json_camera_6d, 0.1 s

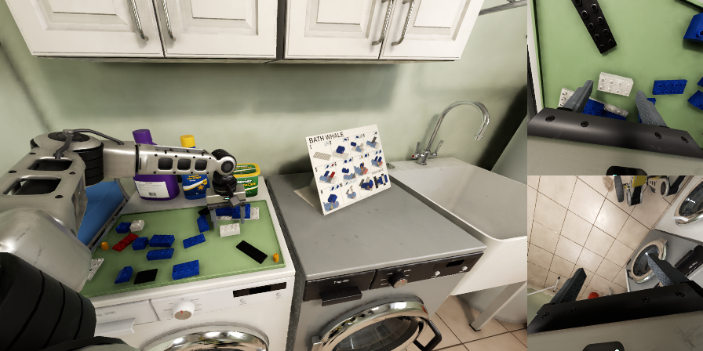R 377 247 55, 0 88 48, -81 -28 52, 110. L -112 148 618, 0 88 48, -97 11 -20, 75. Base. Head 36 29. Camera 1331, 0 -88 -48
{"right": {"position": [0.377, 0.247, 0.055], "rotation": [-0.589, 0.387, -0.709, -0.808, -0.282, 0.517], "gripper": 0.110}, "left": {"position": [-0.112, 0.148, 0.618], "rotation": [0.223, 0.465, -0.857, -0.975, 0.106, -0.196], "gripper": 0.075}, "base": [0.000, 0.000, 0.000], "head": [0.628, 0.499]}

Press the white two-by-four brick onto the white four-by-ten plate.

{"right": {"position": [0.377, 0.247, 0.055], "rotation": [-0.589, 0.387, -0.709, -0.808, -0.282, 0.517], "gripper": 0.110}, "left": {"position": [-0.112, 0.153, 0.621], "rotation": [0.224, 0.465, -0.856, -0.975, 0.106, -0.197], "gripper": 0.075}, "base": [0.000, 0.000, 0.000], "head": [0.627, 0.499]}
